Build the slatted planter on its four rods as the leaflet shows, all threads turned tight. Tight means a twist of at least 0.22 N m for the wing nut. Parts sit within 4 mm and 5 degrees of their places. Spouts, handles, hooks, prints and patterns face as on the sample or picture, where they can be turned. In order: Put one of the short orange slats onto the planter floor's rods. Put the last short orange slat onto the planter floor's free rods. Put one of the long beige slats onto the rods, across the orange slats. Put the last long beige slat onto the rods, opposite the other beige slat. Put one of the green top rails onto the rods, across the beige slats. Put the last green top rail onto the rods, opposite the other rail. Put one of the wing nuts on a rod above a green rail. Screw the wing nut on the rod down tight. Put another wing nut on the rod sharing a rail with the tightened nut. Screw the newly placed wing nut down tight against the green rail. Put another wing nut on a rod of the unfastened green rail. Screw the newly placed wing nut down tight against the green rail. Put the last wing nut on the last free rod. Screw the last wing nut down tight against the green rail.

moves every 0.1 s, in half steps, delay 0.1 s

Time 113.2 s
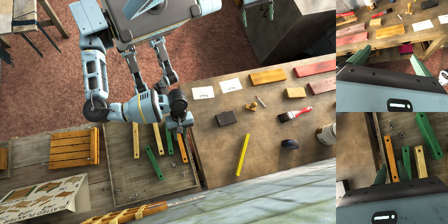C570 R525714298511587452403500477030e443678318 L625691441525558422408538499110e569716514

Re498450494
hold
hold
hold
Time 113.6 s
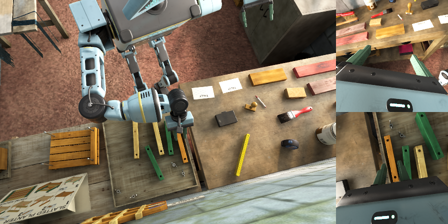C570 R525714298511587452403500477030e442669317 L625691441525558422408538499110e569716514

hold
R499506503497500499500
R500512504494500499500
R500518507492500498500
R501520509489498498500
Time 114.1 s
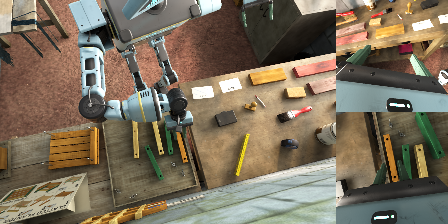C570 R525716299512586450403500477030e442670317 L625691441525558422408538499110e569716514

R501518509492498498500
R502514506494500499500
R502508503
R501502502497500499500
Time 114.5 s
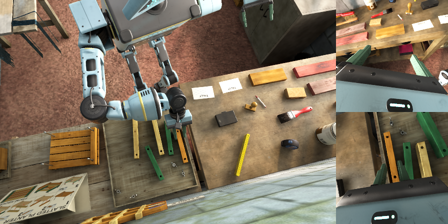C570 R525720300513582445403500476030e442672317 L625691441525558422408538499110e569716514

hold
hold
hold
R501504497
R501510497
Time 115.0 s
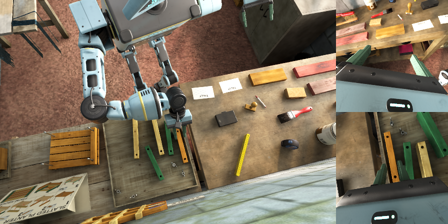C570 R526720301514582444403500476030e442673317 L625691441525558422408538499110e569716514

R501518494
R502524492
R502528492
R500528493
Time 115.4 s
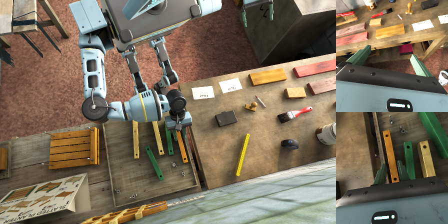C570 R526724299513582444403500476030e442674317 L625691441525558422408538499110e569716514

R501520494
R501512497
hold
R500502500
